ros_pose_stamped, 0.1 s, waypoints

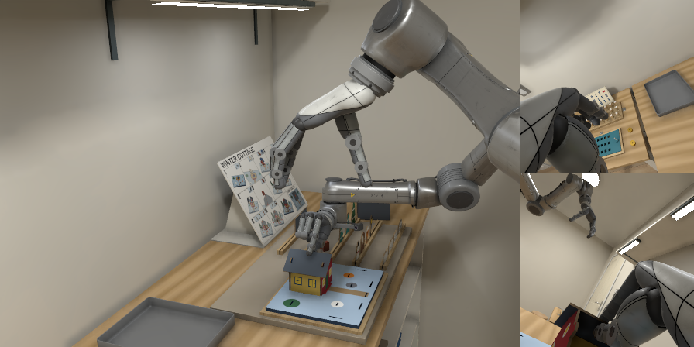R 632 -201 925, 23 82 -53, 24 48 84, 0, tips 17 39 135, 18 55 136, 7 48 70, -11 46 61. L 589 251 1248, 0 0 -100, -100 0 0, 104, tips 9 10 133, 25 -112 135, 6 -113 135, -11 -113 131. Base. Camera 575 996 1465, 14 -95 -27, -99 -13 -3
right_pose: {position: {x: 0.6317, y: -0.2007, z: 0.9254}, orientation: {x: 0.162, y: 0.860, z: 0.481, w: 0.041}}
right_gripper: {position: 0.0000}
right_thumb: {thumb_x: 0.0166, thumb_y: 0.0390, thumb_z: 0.1346}
right_index: {index_x: 0.0180, index_y: 0.0554, index_z: 0.1356}
right_middle: {middle_x: 0.0072, middle_y: 0.0480, middle_z: 0.0696}
right_ring: {ring_x: -0.0107, ring_y: 0.0460, ring_z: 0.0615}
left_pose: {position: {x: 0.5890, y: 0.2513, z: 1.2485}, orientation: {x: 0.707, y: -0.707, z: -0.001, w: 0.001}}
left_gripper: {position: 0.1037}
left_thumb: {thumb_x: 0.0088, thumb_y: 0.0100, thumb_z: 0.1331}
left_index: {index_x: 0.0249, index_y: -0.1124, index_z: 0.1349}
left_middle: {middle_x: 0.0065, middle_y: -0.1126, middle_z: 0.1353}
left_ring: {ring_x: -0.0113, ring_y: -0.1132, ring_z: 0.1313}
base: {forward: 0.0000, left: 0.0000, turn_left: 0.000}

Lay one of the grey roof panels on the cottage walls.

right_pose: {position: {x: 0.6327, y: -0.2002, z: 0.9260}, orientation: {x: 0.162, y: 0.863, z: 0.477, w: 0.042}}
right_thumb: {thumb_x: 0.0169, thumb_y: 0.0396, thumb_z: 0.1345}
right_index: {index_x: 0.0180, index_y: 0.0561, index_z: 0.1354}
right_ring: {ring_x: -0.0106, ring_y: 0.0460, ring_z: 0.0614}
left_pose: {position: {x: 0.5895, y: 0.2513, z: 1.2482}, orientation: {x: 0.707, y: -0.707, z: 0.000, w: 0.000}}
base: {forward: 0.0001, left: 0.0006, turn_left: 0.000}
